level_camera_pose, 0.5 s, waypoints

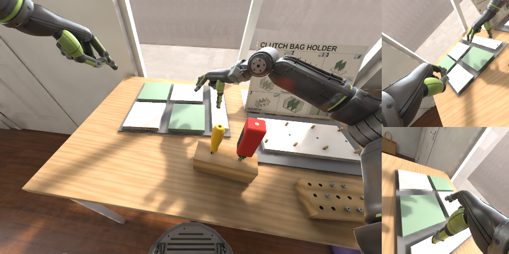R 68 328 465, -25 97 5, -68 -21 70, 96, tips 15 -12 123, 23 103 125, 6 106 125, -10 40 66, -21 39 59. L -237 168 326, 0 100 0, -33 0 -94, 0, tips 33 -78 95, 28 -106 124, 5 -40 64, -10 -37 59, -22 -37 55. Base. Head 0 47. Camera 455, 0 74 68, 100 0 0
R517582366475597505432479570096t500500500i500500500m500500500r500500500l500500500 L441542332500600500467500406000t500500500i500500500m500500500r500500500l500500500 B500500500 E500500

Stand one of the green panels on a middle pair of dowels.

R518582366474596505432478570096i500503499l501500500 L442541331500600500467500406000i501496498 B512522513 E499500
